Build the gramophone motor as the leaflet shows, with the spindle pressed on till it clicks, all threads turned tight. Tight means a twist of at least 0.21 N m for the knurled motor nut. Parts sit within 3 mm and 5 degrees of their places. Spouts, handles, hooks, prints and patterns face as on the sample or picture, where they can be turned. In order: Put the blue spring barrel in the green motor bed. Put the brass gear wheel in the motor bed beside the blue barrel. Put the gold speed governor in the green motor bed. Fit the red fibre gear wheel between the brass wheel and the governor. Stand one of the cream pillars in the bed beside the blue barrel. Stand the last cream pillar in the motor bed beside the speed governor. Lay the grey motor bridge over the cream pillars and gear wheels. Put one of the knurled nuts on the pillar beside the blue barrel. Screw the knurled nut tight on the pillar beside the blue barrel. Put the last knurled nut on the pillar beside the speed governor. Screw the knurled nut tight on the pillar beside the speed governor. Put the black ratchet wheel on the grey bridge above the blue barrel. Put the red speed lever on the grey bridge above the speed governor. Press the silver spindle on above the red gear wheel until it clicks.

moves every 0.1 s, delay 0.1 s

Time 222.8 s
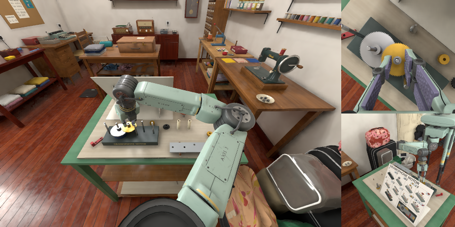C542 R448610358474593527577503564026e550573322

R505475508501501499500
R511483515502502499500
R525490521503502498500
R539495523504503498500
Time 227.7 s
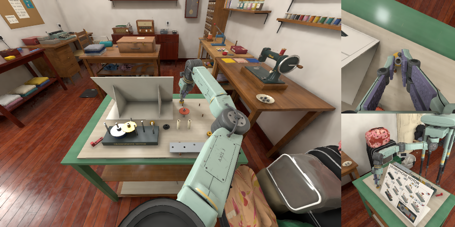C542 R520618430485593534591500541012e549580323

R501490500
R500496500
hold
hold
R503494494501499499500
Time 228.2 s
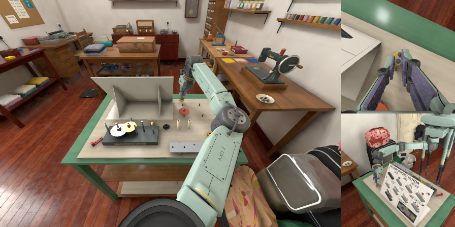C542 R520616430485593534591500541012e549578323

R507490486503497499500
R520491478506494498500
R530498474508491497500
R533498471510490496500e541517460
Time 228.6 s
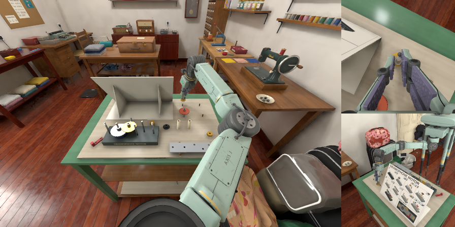C542 R527613422485591540588493548012e561580313

R525492471511489496500
R507482471509491496500
R488474471506494498500
R471470471
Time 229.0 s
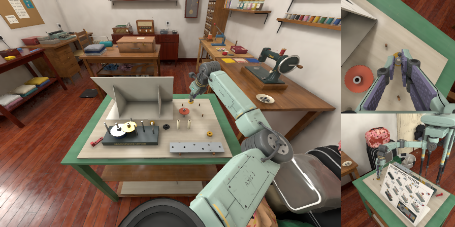C542 R531607410484585550581482556012e572583299

R463470471
R458473471497501501500
R455476470496502502500
R455480470495503503500
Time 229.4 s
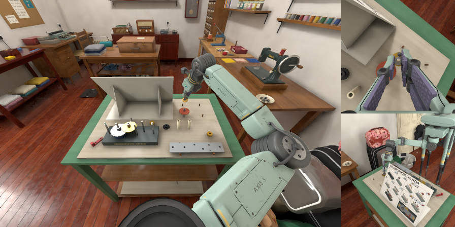C542 R515595397484586549581484556012e573576298

R455483470495504503500
R453484467495504503500
R454487467494504503500
R454490466494505503500
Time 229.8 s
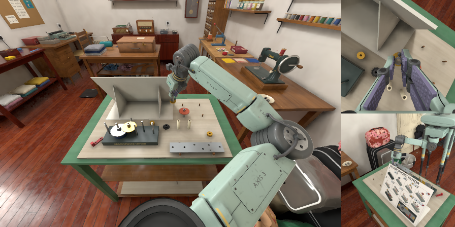C542 R496589384483588544585491552012e569568301

R454493465494505503500e486486514
R454497462494505503500e486489514
R456501462494505503500
R460505463494505503500
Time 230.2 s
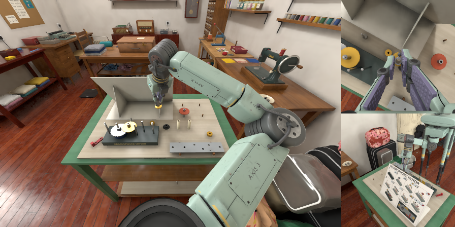C542 R480588371483591539588497547012e564563307

R465509466494505502500
R473512473495503502500
R484513484
R493508493499501501500
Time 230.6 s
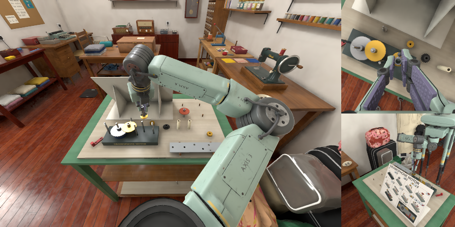C542 R467591358482593533591502542012e560561310

R498503497
hold
hold
R500504501
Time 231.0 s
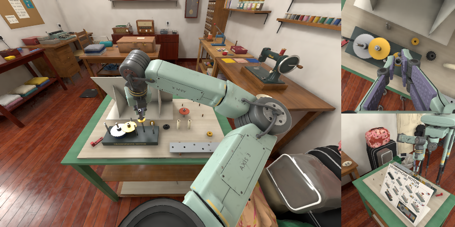C542 R466593357482593533591503541012e560561310

R500509501
R500510500
R500507500
hold
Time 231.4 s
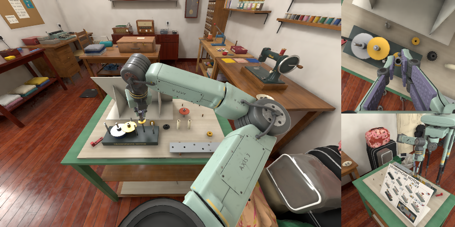C542 R466596357482593533591503541012e560563311

hold
R500500500
hold
R500501500
R500509500
R500519500
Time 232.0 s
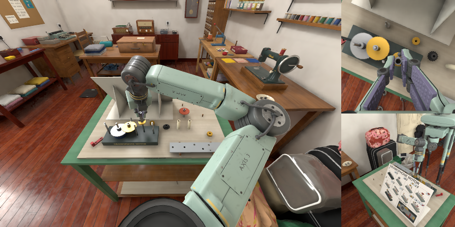C542 R466597357482593533591503541012e560563311

R500528500
R500530500
R500529500
R500526500
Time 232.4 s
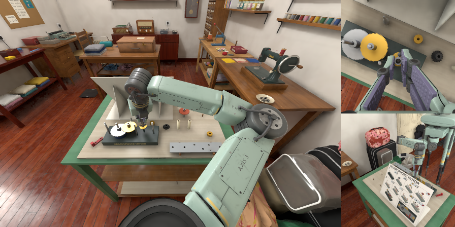C542 R465609357482593533591503541012e562569311

R500519500
R500512500
R500505500
hold
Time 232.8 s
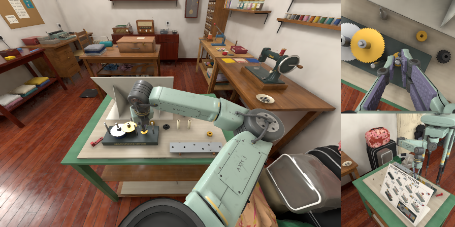C542 R465616357482593533591503541012e562572311

hold
R500501500499500500511
Re500504501
hold
R500500500
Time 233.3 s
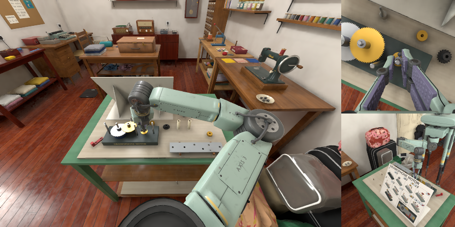C542 R465616357482593533591503541023e562573311

hold
hold
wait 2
R500490500
R500479500500500500512
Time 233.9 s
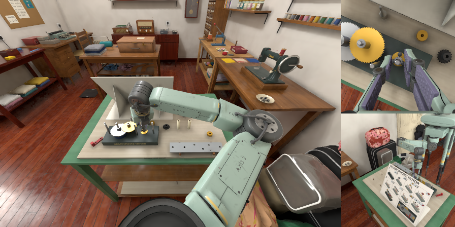C542 R466616357482593533591503541023e562572311

R501468500
R504463499500502500500
R513468497499507503500
R524476495498512505500
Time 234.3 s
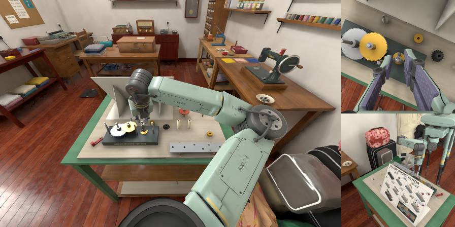C542 R467602357482593533592504539023e562565309

R532487494496515507500
R534494494496517508500
R535499495496518508500
R534502496495518507500
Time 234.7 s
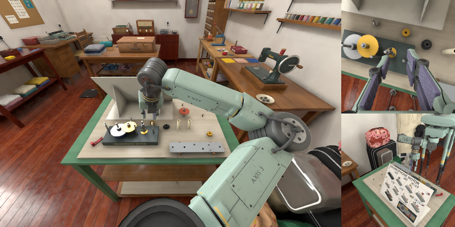C542 R481597354480592533598517514035e572568297

R533504497495518507500
R531505498495518506500e515514477
R530506499494518506500e513514479
R529507501494518506500e511511480
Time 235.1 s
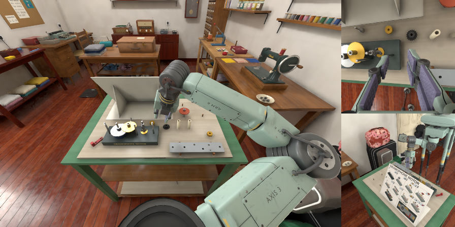C542 R493599353479592532596525490035e578574287

R529508502494518506500e510507479
R527509503494518505500e508505482
R526509504494518505500e506505485
R525509505494518505500e505505487
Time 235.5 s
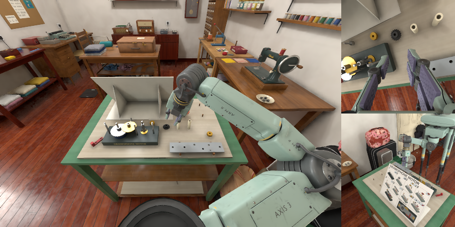C542 R506603354479593529586532461035e582577280

R524509506494519505500e504504489
R523509508494519504500e503502492
R521509509493518503500e501499497
R519510511493519503500e500498500
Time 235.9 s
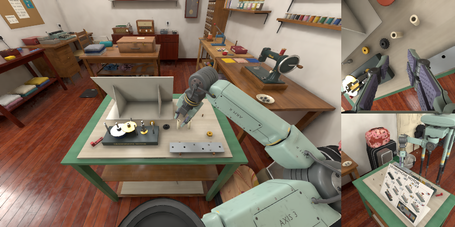C542 R515606357480594527572533439035e583578276

R517509513493519503500e498498505
R516508514493519502500
R514508516493518501500
R513508518493518501500
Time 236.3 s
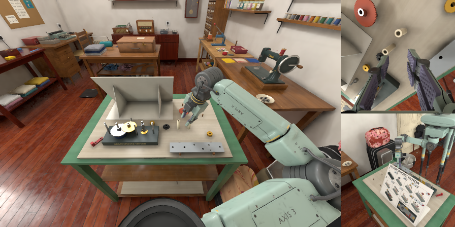C542 R522610362482596521552527419035e582576279

R510506520493518500500
R508505522493519499500
R505504526493519499500
R503503529493518498500
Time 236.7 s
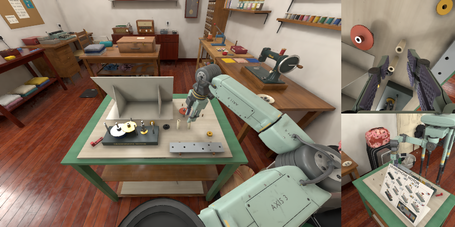C542 R526612372488598514525517405035e578573288

R499502533493518497500
R495501536493517496500
R491502539493516494500
R489505538493514494500
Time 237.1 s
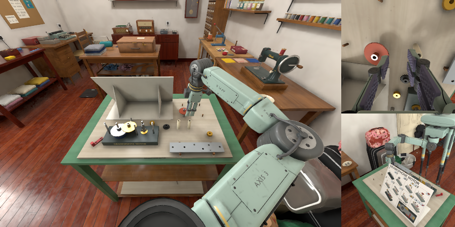C542 R525613385494600506504507400035e567567304

R491510529495510495500
R495514517498506497500
R499511508
hold
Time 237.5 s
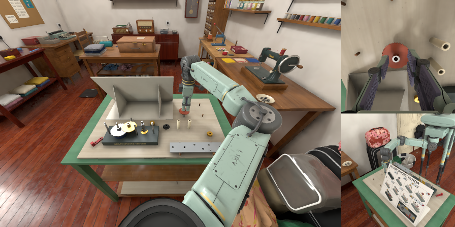C542 R522617395500600500491500400035e558567313

R500500500
hold
R500500500500500500500
R500500500
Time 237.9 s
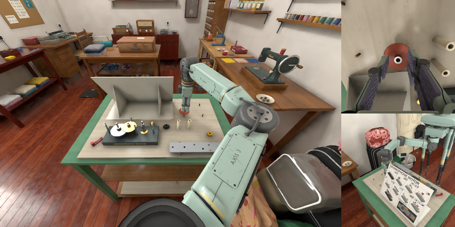C542 R522618396500600500491500400035e559567313

R499503500
R497507501
R497510501
R498509501
R500506500
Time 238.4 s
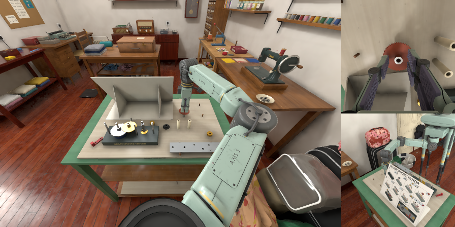C542 R521621396500600500491500400035e558569314

R500503500
hold
R500500500500500500475
hold
